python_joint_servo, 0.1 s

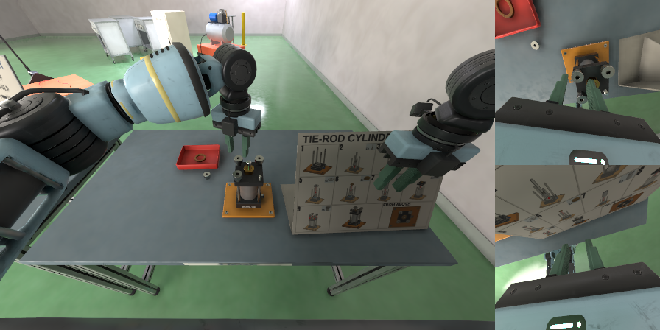R joints 123 65 -80 120 101 -102 -119, 417 -309 220, 0 1 -100, -9 -100 -1, 30. L joints 121 11 -83 75 93 -99 -139, 552 29 203, 0 0 -100, -39 -92 0, 36. Torso joints 415. Base. Head 0 45. Camera 191 0 504, 71 0 -71, 0 -100 0
right.servo_j([2.153, 1.138, -1.401, 2.092, 1.766, -1.786, -2.074])
right.gripper.move(0.030)
left.servo_j([2.113, 0.198, -1.450, 1.308, 1.620, -1.727, -2.427])
left.gripper.move(0.036)
torso.move(0.415)
base.move(0.000, 0.000, 0.000)
head.move(0.005, 0.786)

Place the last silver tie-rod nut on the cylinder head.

left.servo_j([2.123, 0.199, -1.437, 1.285, 1.623, -1.747, -2.158])
